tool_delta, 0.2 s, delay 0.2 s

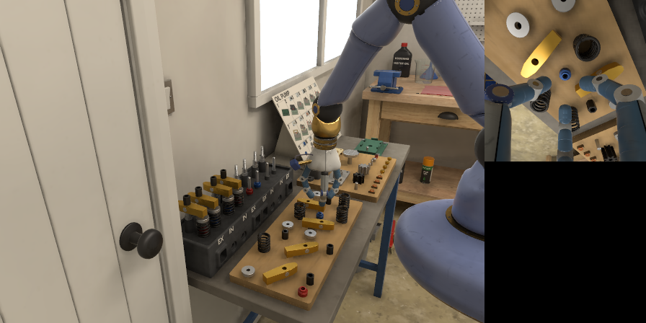R 200 505 898, -1 100 0, 10 0 100, 40, tips 0 -28 146, 25 14 146, -25 14 147. Base. Camera 594, -1 40 92, 100 3 0

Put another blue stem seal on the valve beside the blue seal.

R500500525500499500488t500506499i494496499m507496499 B500500500
